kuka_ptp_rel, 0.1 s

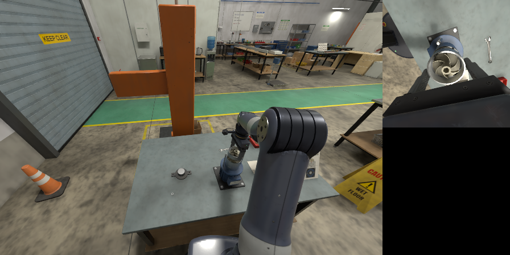R joints 7 35 79 0 66 70, 540 -59 1022, 0 0 -100, 98 22 0, 87. Torso joints 541. Base. Camera 28 160 1580, 79 6 -61, 8 -100 0

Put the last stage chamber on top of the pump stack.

PTP_REL {A1 -0.04, A2 0.61, A3 0.28, A4 0.00, A5 -0.89, A6 0.03}
GRIP(77.2)
